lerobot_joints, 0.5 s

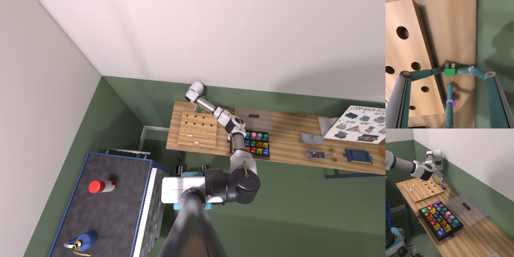R joints 58 14 -70 72 53 -100 98, 630 -89 8, -5 -17 -98, 69 -71 9, 48, tips 0 -31 199, 27 15 199, -24 14 199. Torso joints 467. Base. Camera 35 -6 1110, 36 0 -93, -1 -100 0
{"j1.pos": 57.9, "j2.pos": 13.5, "j3.pos": -69.6, "j4.pos": 71.9, "j5.pos": 52.5, "j6.pos": -99.8, "j7.pos": 98.3, "grip.pos": 27, "thumb_x.pos": 0.0, "thumb_y.pos": -31.4, "thumb_z.pos": 199.0, "index_x.pos": 26.8, "index_y.pos": 15.4, "index_z.pos": 199.1, "middle_x.pos": -24.4, "middle_y.pos": 14.2, "middle_z.pos": 199.0, "t1.pos": 467.0, "forward.pos": 0.0, "left.pos": 0.0, "turn_left.pos": 0.0}

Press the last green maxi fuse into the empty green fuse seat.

{"j1.pos": 57.9, "j2.pos": 13.5, "j3.pos": -69.6, "j4.pos": 71.9, "j5.pos": 52.5, "j6.pos": -99.8, "j7.pos": 98.3, "grip.pos": 28, "thumb_x.pos": 0.0, "thumb_y.pos": -31.8, "thumb_z.pos": 199.3, "index_x.pos": 28.0, "index_y.pos": 16.0, "index_z.pos": 199.6, "middle_x.pos": -26.3, "middle_y.pos": 14.9, "middle_z.pos": 199.7, "t1.pos": 467.0, "forward.pos": 0.0, "left.pos": 0.0, "turn_left.pos": 0.0}
